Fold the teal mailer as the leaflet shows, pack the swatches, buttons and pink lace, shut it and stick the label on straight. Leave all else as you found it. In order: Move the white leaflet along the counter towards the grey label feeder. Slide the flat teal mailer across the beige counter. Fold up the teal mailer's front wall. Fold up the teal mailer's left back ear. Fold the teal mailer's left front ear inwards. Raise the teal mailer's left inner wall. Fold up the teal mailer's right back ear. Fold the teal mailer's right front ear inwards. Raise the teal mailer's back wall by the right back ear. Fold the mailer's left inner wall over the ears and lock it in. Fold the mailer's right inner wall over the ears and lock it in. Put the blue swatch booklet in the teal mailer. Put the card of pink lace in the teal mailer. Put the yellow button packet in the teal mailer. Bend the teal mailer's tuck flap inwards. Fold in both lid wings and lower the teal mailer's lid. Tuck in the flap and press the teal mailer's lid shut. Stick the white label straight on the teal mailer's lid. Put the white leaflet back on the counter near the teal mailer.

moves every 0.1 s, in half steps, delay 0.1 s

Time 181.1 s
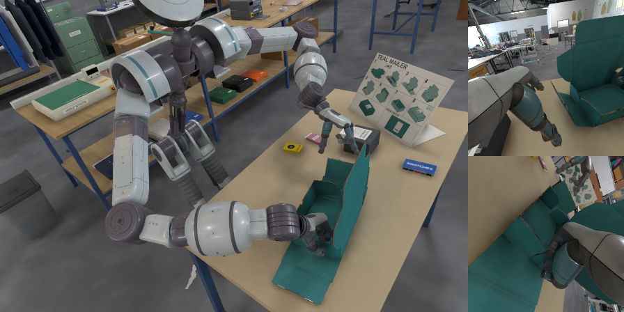C536 R537706393536590476556500583000t524547632i528566635m509556579e396658397 L572685487495588452418523552083t522514652i522375654m509446593e565621640

L496528491t500499500i500501500e507508486
L495532488503500504500t500496501
L495530488t500494502i500506502m500500499
L493532487501498503500t499497501i499502500m500499500
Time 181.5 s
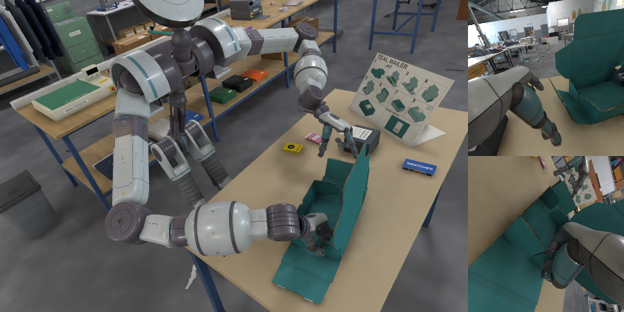C536 R537706393536590476556500583000t524547632i528566635m509556579e396658397 L571689486493588453418522552082t522512652i522375654m509446593e566622637

L492530485502498501500t499496500i499502500
R500516500 L486520475500498496500t500498501i500504501m500500499
L476508463497498489500t500501500i500496499m500501500
L467498454495498484500t500501500
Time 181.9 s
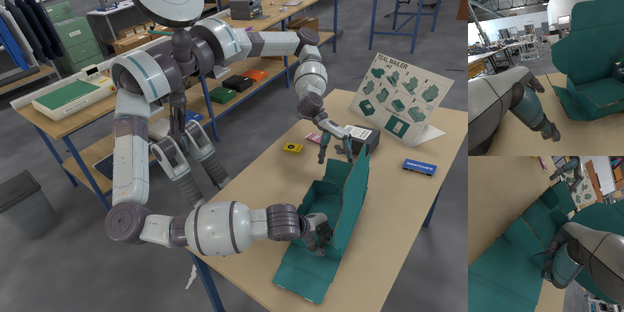C536 R537706393536590476556500583000t524547632i528566635m509556579e396658397 L569695483494588454417522551072t521506654i521383656m509445593e567628633

L465490450496498482500t500498500i500496499
L466490449495498484500e508542446
L467494447495500488500t500501499i500497499e509538444
L468496445500496491500e509540435
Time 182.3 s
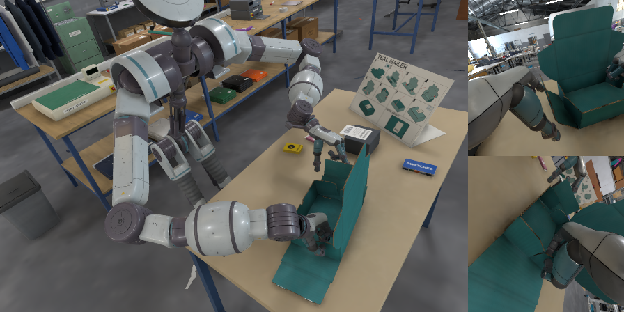C536 R537706393536590476556500583000t524547632i528566635m509556579e396658397 L561693471506586450420535549072t521505654i521380655m509446593e569639619

L468500448507492495500t500500499i500498499e507544420
L471502447515486497500t500497501i500499500e509544403
L475508451521482495500t500493502i500503501m500500498e509542390
L483506460521486495500t500488502i500508501m500501496e506528404
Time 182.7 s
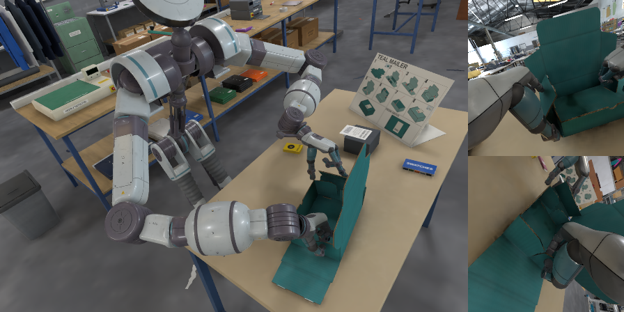C536 R537706393536590476556500583000t523547632i528566635m509556579e396658397 L555692461512588454418535546072t521506653i521380656m509446593e570647605

L490506470518494496500t500489501i501508501
L496504478513498496500t501487501i501512502m500500496
L498506483512500495500t501490501i501511502m500500496
L498506483512502495500t501491500i501512501m500500496
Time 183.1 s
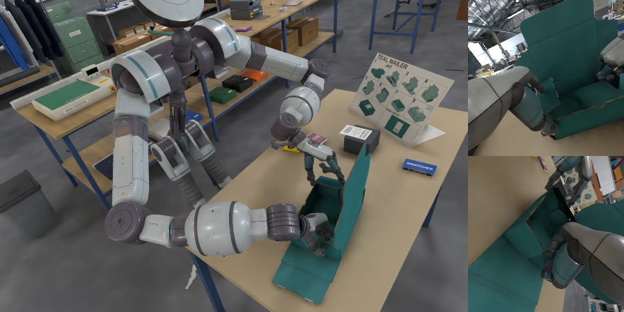C536 R537706393536590476556500583000t523547632i528566635m509556579e396658397 L553693455520592467417533544056t521493655i521386657m509447588e571651587

L498508481511502497500m500500496
L502510483513502500500m500500496
L503510486516500504500t504491500i501506500m500500496
L506514485522498509500t504490500i501507500
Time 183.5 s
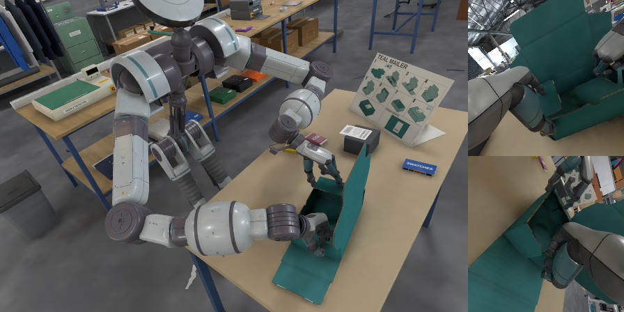C536 R537706393536590476556500583000t523547632i528566635m509556579e396658397 L552694453521594474418532548053t518493654i521393657m509447583e571651583

L506516488528502512500m500499498e509482460
L506514496521514511500t504489500i501507499m500499498e514472491
L508510506513528509500t504489500i501507499m500499499
L512508515507536508500t503494500i500502499m500500502
